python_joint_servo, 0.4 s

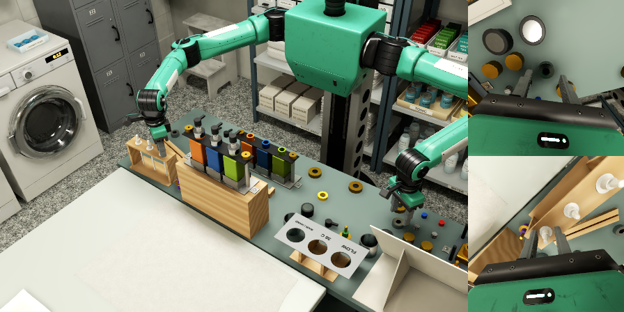R joints 88 27 -81 57 -96 95 59, 771 -243 129, 1 1 -100, -49 -87 -1, 32. L joints 108 81 -118 104 -90 78 -7, 498 521 48, 1 0 -100, -50 -87 0, 52. Torso joints 617. Base. Camera 1535 810 1162, -56 -52 -65, -64 77 -7
right.servo_j([1.534, 0.468, -1.417, 0.998, -1.671, 1.655, 1.038])
right.gripper.move(0.032)
left.servo_j([1.877, 1.411, -2.065, 1.820, -1.576, 1.364, -0.125])
left.gripper.move(0.052)
torso.move(0.617)
base.move(0.000, 0.000, 0.000)

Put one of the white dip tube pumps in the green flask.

right.servo_j([1.534, 0.471, -1.417, 1.005, -1.672, 1.653, 1.041])
right.gripper.move(0.009)
